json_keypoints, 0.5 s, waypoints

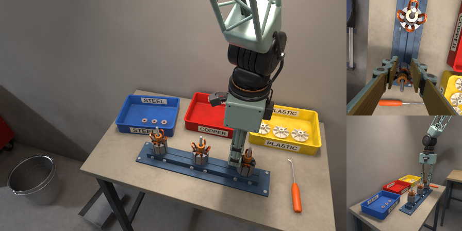R 650 -478 114, 0 0 -100, 95 -31 0, 33. Base. Camera 212 -343 701, 72 6 -69, 3 -100 -6
{"arm": {"points": [650.3, -477.8, 234.2, 625.2, -469.7, 114.2, 675.6, -485.8, 114.3]}, "base": [0.0, 0.0, 0.000]}

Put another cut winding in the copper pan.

{"arm": {"points": [649.6, -477.7, 235.3, 640.2, -474.6, 115.3, 659.3, -480.7, 115.3]}, "base": [0.0, 0.2, 0.000]}
